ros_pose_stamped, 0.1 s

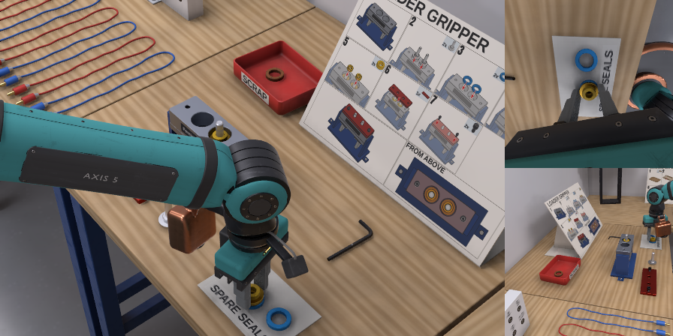R 423 -188 26, 0 0 -100, -97 -26 0, 33. Camera -18 -731 956, 45 56 -70, 77 -63 0
pose: {position: {x: 0.4233, y: -0.1875, z: 0.0256}, orientation: {x: -0.794, y: 0.609, z: 0.000, w: 0.001}}
gripper: {position: 0.0329}

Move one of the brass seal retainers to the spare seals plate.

pose: {position: {x: 0.4233, y: -0.1872, z: 0.0256}, orientation: {x: -0.794, y: 0.608, z: 0.000, w: 0.000}}
gripper: {position: 0.0459}
